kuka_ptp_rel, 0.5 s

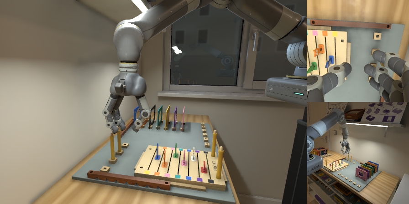R joints 11 52 28 78 -45 65 20, 716 72 165, 2 -1 -100, 97 -24 2, 24, tips 0 -25 175, 30 37 178, 0 23 178, -30 37 178. Torso joints 834. Base. Camera 652 612 361, -3 -98 -21, -100 3 1

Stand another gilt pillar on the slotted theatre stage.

PTP_REL {A1 -2.51, A2 9.22, A3 -2.24, A4 -19.27, A5 -1.27, A6 11.67, A7 -11.37}
